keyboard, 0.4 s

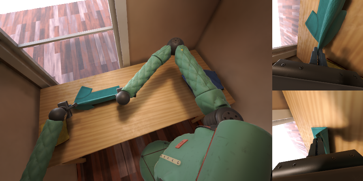R -120 867 440, -19 80 57, 25 60 -76, 4. L -487 855 326, -19 80 57, 26 60 -76, 4. Base. Camera 1001, 0 88 47, 100 0 0

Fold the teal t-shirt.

R> d8 f14 s22 i3 j1 x4 L> d9 f18 s25 i3 j1 z2
